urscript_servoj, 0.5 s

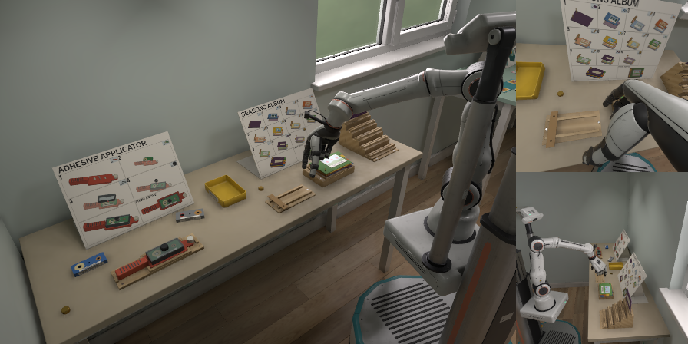R joints -45 -2 116 -24 51 59, 422 386 118, -24 37 -90, 92 -19 -33, 81, tips 21 -4 177, 22 135 178, 9 62 105, -14 57 94, -30 55 84. Torso joints 378. Base. Camera -716 944 924, 80 -25 -54, -32 -95 -4
servoj([-0.7892, -0.0346, 2.0277, -0.4239, 0.8863, 1.0275])
rq_move(103)
set_thumb([0.021, -0.004, 0.177])
set_index([0.022, 0.135, 0.178])
set_middle([0.009, 0.062, 0.105])
set_ring([-0.014, 0.057, 0.094])
set_little([-0.030, 0.055, 0.084])
set_torso([0.378])
set_base([0.000, 0.000, 0.0000])

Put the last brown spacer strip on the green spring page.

servoj([-1.0177, 0.1200, 1.9152, -0.7354, 0.8532, 1.1422])
rq_move(104)
set_index([0.022, 0.136, 0.178])
